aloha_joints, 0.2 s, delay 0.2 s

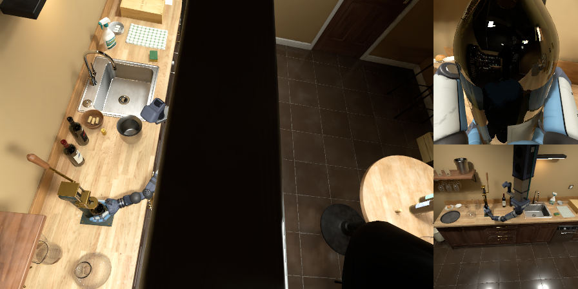R joints -27 38 46 35 5 139, 699 147 138, 99 -13 -1, -10 -70 -71, 78, tips 0 -52 145, 41 5 144, 4 42 145, -43 -2 144. Torso joints 432. Base. Camera 494 634 1793, -36 -29 -89, -84 51 18
[-0.469, 0.663, 0.795, 0.606, 0.084, 2.422, 0.52, 0.000, -0.052, 0.145, 0.041, 0.005, 0.144, 0.004, 0.042, 0.145, -0.043, -0.002, 0.144, 0.432, 0.000, 0.000, 0.000]

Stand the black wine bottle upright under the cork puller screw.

[-0.471, 0.665, 0.783, 0.610, 0.086, 2.424, 0.83, 0.000, -0.071, 0.146, 0.072, -0.001, 0.146, 0.000, 0.070, 0.146, -0.068, 0.000, 0.147, 0.432, 0.000, 0.000, 0.000]
